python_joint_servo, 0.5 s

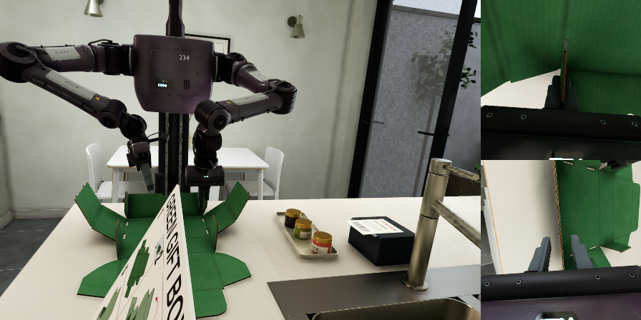R joints 82 48 -128 134 -10 -57 33, 370 -66 85, 56 30 -77, 80 5 60, 30. L joints 70 27 -91 88 -84 -8 154, 418 94 39, -19 -1 -98, 6 -100 0, 2. Torso joints 887. Base. Camera 1302 9 388, -95 21 -22, 20 98 7
right.servo_j([1.424, 0.844, -2.239, 2.336, -0.180, -0.987, 0.582])
right.gripper.move(0.030)
left.servo_j([1.224, 0.466, -1.584, 1.533, -1.470, -0.138, 2.689])
left.gripper.move(0.002)
torso.move(0.887)
base.move(0.000, 0.000, 0.000)

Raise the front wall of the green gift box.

right.servo_j([1.358, 0.743, -2.222, 2.177, -0.131, -0.936, 0.570])
left.servo_j([1.224, 0.461, -1.584, 1.524, -1.473, -0.133, 2.686])
left.gripper.move(0.000)
